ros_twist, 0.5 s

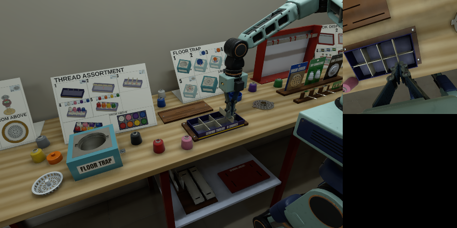R 398 161 868, -1 0 -100, 1 -100 0, 1. Base. Camera -217 626 1339, 81 -26 -52, -35 -93 -8

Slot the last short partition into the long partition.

twist: {linear: {x: 0.001, y: 0.000, z: -0.025}, angular: {x: 0.00, y: 0.00, z: 0.00}}
gripper: {position: 0.000}
cmd_vel: {linear: {x: 0.000, y: 0.000}, angular: {z: 0.000}}
